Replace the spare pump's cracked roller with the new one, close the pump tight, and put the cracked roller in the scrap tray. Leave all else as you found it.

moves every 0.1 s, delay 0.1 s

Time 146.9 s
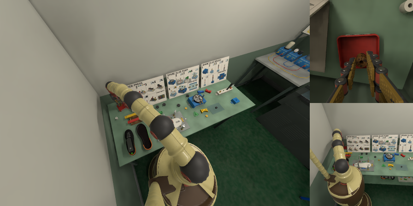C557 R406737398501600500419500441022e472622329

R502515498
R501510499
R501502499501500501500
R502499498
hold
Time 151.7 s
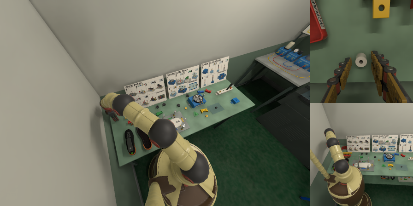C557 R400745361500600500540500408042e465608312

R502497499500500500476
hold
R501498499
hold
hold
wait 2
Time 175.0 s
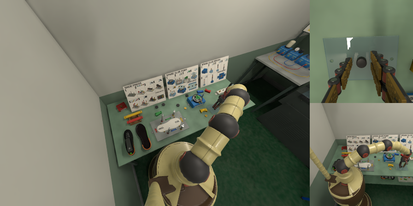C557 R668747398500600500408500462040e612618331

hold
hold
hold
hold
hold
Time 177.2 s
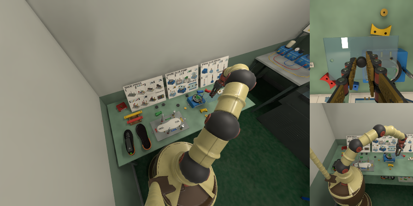C557 R640705409501600500408500461020e593585329

R451494518501499501500
R456502516
R464510513
R477519507
R490521502
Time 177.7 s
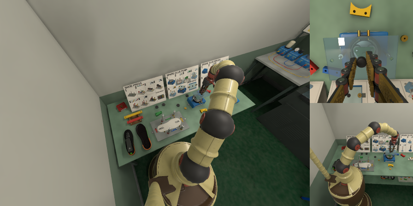C557 R618709418500600500408500460020e582585335

R497513498
R499502498
hold
hold
R499498499
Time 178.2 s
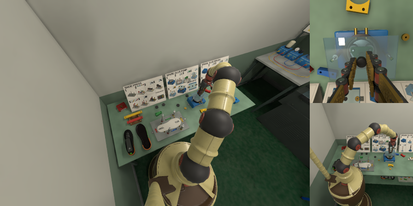C557 R616713417500600500408500460020e581586336

hold
R500499499
R500499499
hold
hold
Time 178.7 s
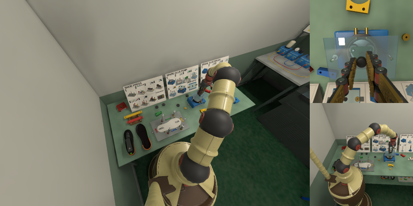C557 R617713418500600500408500460020e582587336

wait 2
R498498498
R498500498
R498502499
R499503499
R499503499
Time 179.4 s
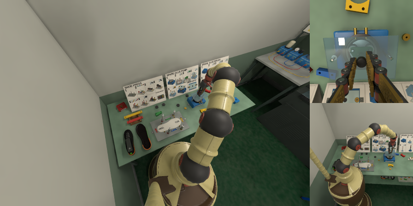C557 R616714418500600500408500460020e582587336

R499503498
R499503498
R499502498
R499502499
R499501499
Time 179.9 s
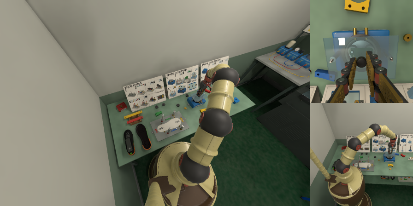C557 R616717417500600500408500460020e582589337

hold
hold
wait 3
R499497498
hold
hold
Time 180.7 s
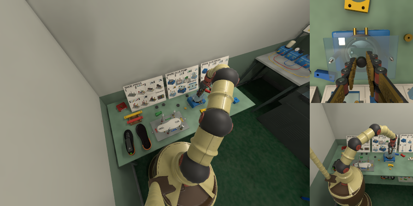C557 R616718417500600500408500460020e582589337

hold
R499498498500500499522
hold
hold
hold
hold
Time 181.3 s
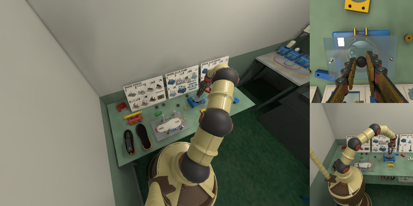C557 R616718417501600500408501460023e582589337

hold
hold
hold
R499496499
R499487499
R497477497500498500500
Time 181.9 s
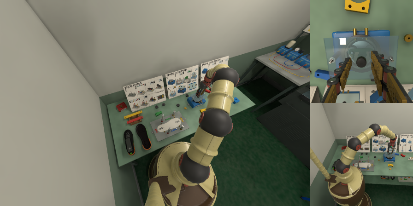C557 R616717417501600500408500460042e582589337

R489470492500493500500
R478470485500488500500
R466479476500484500500
R457492470499482500500
R453506468499481501500
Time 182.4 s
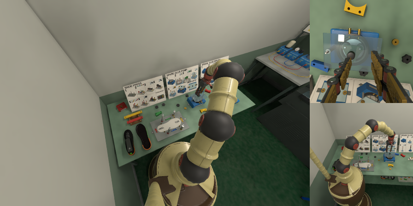C557 R608705412501600501416501446042e575576330

R456517470499481501500
R462530474499482501500
R470539479499482500500
R478547484499482500500
R485549489500482501500
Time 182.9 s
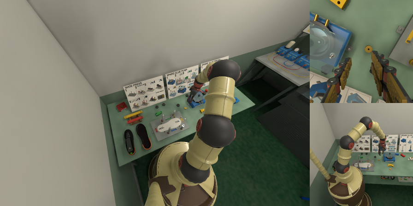C557 R588717398501600500439501421042e567573328

R492542494500486501500
R497531496501492500500
R499515497501496500500
R499503498
hold
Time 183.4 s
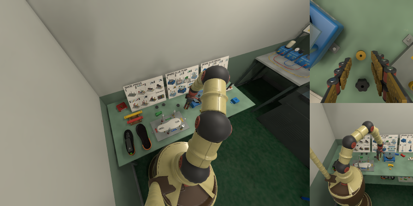C557 R584738394500600500458500409042e567584334

hold
R500507500
R500516501500501500500
R500519500
R499516500
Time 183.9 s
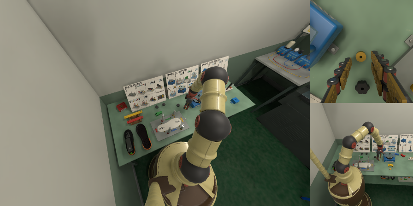C557 R584741395500600500457500410042e568587336

R499512498
R499509497
hold
R499500499
hold
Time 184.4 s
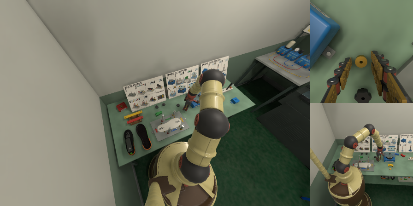C557 R584748395500600500457500410042e569592338

hold
R500498499500500500478
hold
hold
hold
hold
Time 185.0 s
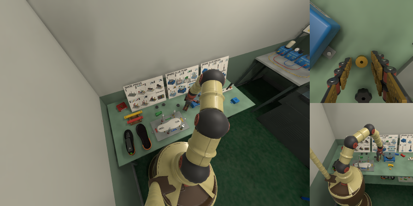C557 R584748395500600500457500410041e569592338

hold
hold
hold
R499497499500499500500
R499488499500496500495
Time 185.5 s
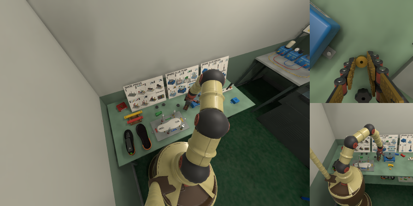C557 R584748395500600500457500410024e569592338

R499477499500490500500
R500464500500480500500
R501456500500471500500
R503451502500466500500
R505450504499465500500
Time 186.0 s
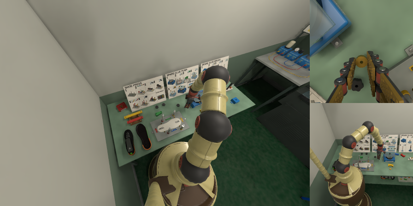C557 R584735395500600501484501401024e567582333

R509452508499464500500
R513454512499464500500
R519460517499464500500
R525469523499465500500
R528486525499467500500
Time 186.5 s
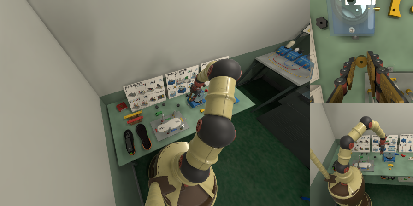C557 R590711401500600500548500412024e568571327

R527501524500470499500
R517514515501479499500
R507518506501489499500
R501512499
R499502498501499500500
